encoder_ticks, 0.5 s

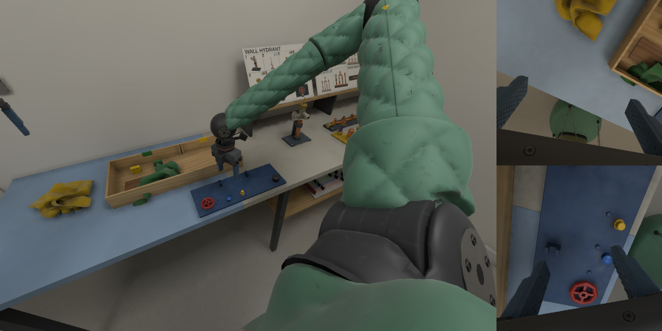R joints -44 125 22 128 94 -54 134, 584 -366 892, 0 -1 -100, -98 -21 0, 70. L joints 99 36 -84 88 -84 101 -127, 857 158 1146, 0 0 -100, 0 -100 0, 110. Torso joints 642. Head -42 41. Camera 126 -59 1409, 55 -50 -66, -67 -74 1
1545,3465,2300,3502,3113,1429,3574,70,3170,2458,1088,3053,1097,3193,606,110,642,1570,2514

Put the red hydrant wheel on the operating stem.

1430,3598,2381,3523,3063,1494,3763,70,3170,2458,1088,3055,1097,3193,608,110,643,1570,2514
